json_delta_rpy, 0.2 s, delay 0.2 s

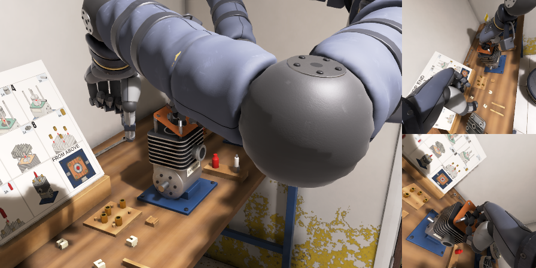R 436 -17 992, 12 -28 -95, 96 -23 19, 1, tips 18 36 105, 18 59 107, 6 44 66, -10 42 58, -21 41 53. L 459 244 1095, 0 0 -100, -52 86 0, 25, tips 15 -19 125, 15 -74 126, 6 -43 74, -10 -40 66, -22 -39 60. Base. Camera 176 841 1380, 24 -88 -42, -97 -25 -1

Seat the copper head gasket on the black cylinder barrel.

{"right": {"position": {"x": 0.1, "y": 0.2, "z": 1.8}, "rotation": {"roll": 0.4, "pitch": 1.3, "yaw": -0.1}, "grip": 0.00, "thumb": {"thumb_x": 0.0, "thumb_y": 1.2, "thumb_z": 0.5}, "index": {"index_x": 0.2, "index_y": -2.1, "index_z": 0.8}, "middle": {"middle_x": 0.0, "middle_y": -0.5, "middle_z": 5.0}, "ring": {"ring_x": 0.0, "ring_y": -1.0, "ring_z": 4.3}, "little": {"little_x": -0.1, "little_y": -1.0, "little_z": 3.7}}}
